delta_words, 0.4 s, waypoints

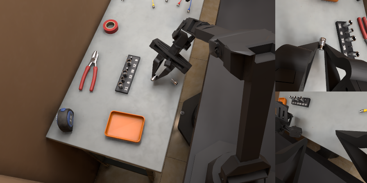R 124 591 671, -41 81 -41, -31 30 90, 66. L 12 697 404, -53 77 -36, -74 -21 64, 14. Camera 735, -7 89 44, 100 8 0

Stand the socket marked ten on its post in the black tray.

R right 0 tipaway 0 L left 26 up 18 away 12 tipaway 24 ccw 16 tipleft 14 close 4
